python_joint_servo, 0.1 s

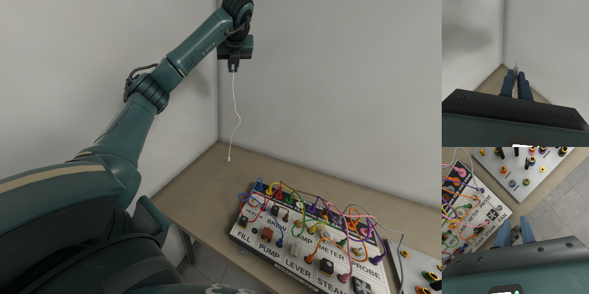R joints 115 61 -112 139 -97 83 -79, 350 -229 187, 24 -10 -97, -40 -92 0, 22. L joints 106 46 -67 74 -132 100 51, 609 428 472, 58 45 -68, 62 -78 2, 11. Torso joints 444. Base. Head 40 34. Camera 97 57 540, 63 53 -56, 64 -76 0
right.servo_j([2.001, 1.058, -1.956, 2.426, -1.699, 1.454, -1.378])
right.gripper.move(0.022)
left.servo_j([1.846, 0.808, -1.176, 1.286, -2.301, 1.742, 0.895])
left.gripper.move(0.011)
torso.move(0.444)
base.move(0.000, 0.000, 0.000)
head.move(0.700, 0.600)

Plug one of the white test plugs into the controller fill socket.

left.servo_j([1.931, 0.790, -1.159, 1.293, -2.270, 1.873, 0.875])
left.gripper.move(0.000)
